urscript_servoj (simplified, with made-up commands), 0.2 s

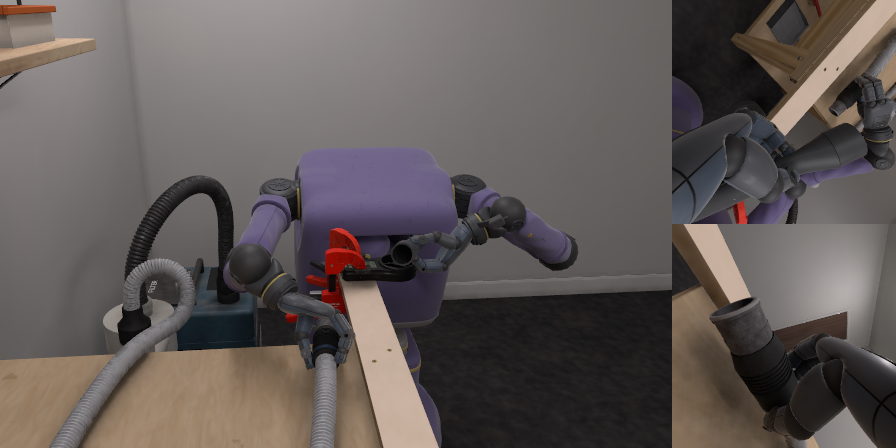R joints 94 17 -26 50 73 -70 -73, 807 -191 951, 59 14 -80, 19 93 30, 35, tips 14 11 106, 26 62 107, 7 62 107. L joints 94 31 -51 98 109 -63 146, 581 2 1039, -5 -98 20, -13 21 97, 8, tips 17 -29 105, 26 -53 106, 7 -53 106. Torso joints 142. Camera 1590 -270 1491, -93 11 -36, 11 99 1
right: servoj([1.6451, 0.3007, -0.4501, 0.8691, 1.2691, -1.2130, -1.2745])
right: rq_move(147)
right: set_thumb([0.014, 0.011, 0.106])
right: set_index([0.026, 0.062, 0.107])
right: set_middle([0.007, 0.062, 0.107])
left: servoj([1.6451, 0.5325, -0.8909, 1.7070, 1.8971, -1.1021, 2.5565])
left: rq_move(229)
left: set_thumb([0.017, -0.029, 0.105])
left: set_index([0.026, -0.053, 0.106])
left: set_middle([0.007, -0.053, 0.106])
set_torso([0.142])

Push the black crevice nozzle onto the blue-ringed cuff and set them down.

right: servoj([1.7115, 0.2683, -0.4772, 0.8580, 1.2067, -1.2079, -1.1503])
right: rq_move(192)
right: set_thumb([0.022, 0.061, 0.085])
right: set_index([0.026, 0.027, 0.089])
right: set_middle([0.007, 0.039, 0.099])
left: servoj([1.6713, 0.4631, -0.9326, 1.6277, 1.8872, -1.1154, 2.6181])
left: rq_move(255)
left: set_thumb([0.024, -0.067, 0.082])
left: set_index([0.026, -0.025, 0.089])
left: set_middle([0.007, -0.036, 0.097])
